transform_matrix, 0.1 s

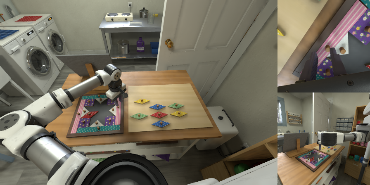R 692 -27 884, 0 0 -100, -61 79 0, 26. Base. Camera 246 -22 1440, 65 -19 -74, -28 -96 0
matrix: -0.792 -0.611 -0.002 0.692 -0.611 0.792 -0.002 -0.027 0.003 0.000 -1.000 0.884; gripper: 0.026
base: 0.000 0.000 0.000

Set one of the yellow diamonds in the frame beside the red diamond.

matrix: -0.802 -0.597 -0.002 0.694 -0.597 0.802 -0.002 -0.080 0.003 0.000 -1.000 0.883
